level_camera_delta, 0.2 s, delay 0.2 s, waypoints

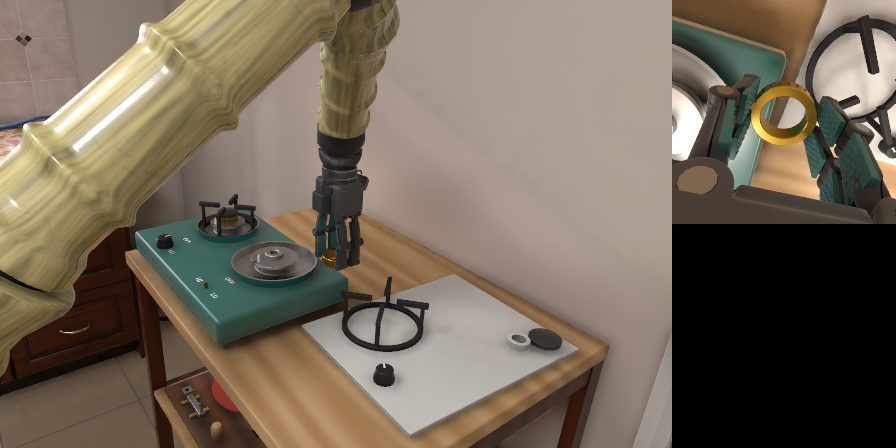R 17 469 926, 0 100 -1, 59 -1 -81, 54. Camera 602, 1 40 91, 100 -3 0

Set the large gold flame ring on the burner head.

R414491545500499501488
